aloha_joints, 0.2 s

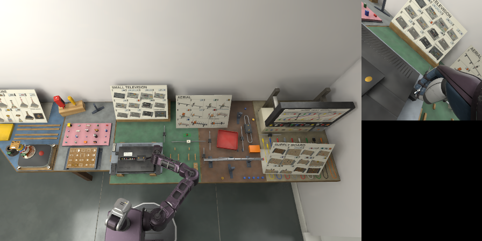R joints 72 42 -92 106 37 -67 77, 536 -110 872, 1 2 -100, 100 0 1, 1, tips 12 33 104, 20 48 106, 5 45 105, -8 34 52, -18 34 47. Torso joints 665. Base. Camera 20 -265 2472, 43 -1 -90, -1 -100 1
[1.259, 0.736, -1.601, 1.857, 0.638, -1.169, 1.337, 0.01, 0.012, 0.033, 0.104, 0.020, 0.048, 0.106, 0.005, 0.045, 0.105, -0.008, 0.034, 0.052, -0.018, 0.034, 0.047, 0.665, 0.000, 0.000, 0.000]

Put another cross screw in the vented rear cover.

[1.254, 0.733, -1.602, 1.851, 0.633, -1.163, 1.337, 0.00, 0.012, 0.037, 0.103, 0.020, 0.045, 0.105, 0.005, 0.045, 0.105, -0.008, 0.034, 0.052, -0.018, 0.034, 0.046, 0.665, 0.000, 0.000, 0.000]
